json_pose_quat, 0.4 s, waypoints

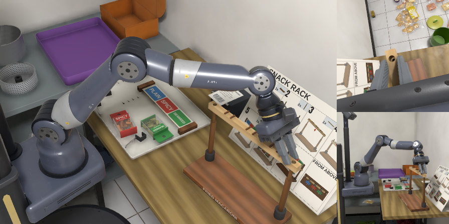R 428 -598 275, -3 -61 -79, -100 7 -1, 20. Base. Camera -328 -943 1121, 50 55 -67, 74 -68 0
{"arm": {"position": [0.428, -0.598, 0.275], "rotation": [0.231, 0.643, -0.694, 0.225], "gripper": 0.020}, "base": [0.000, 0.000, 0.000]}

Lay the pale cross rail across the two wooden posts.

{"arm": {"position": [0.428, -0.598, 0.263], "rotation": [0.224, 0.646, -0.697, 0.217], "gripper": 0.001}}
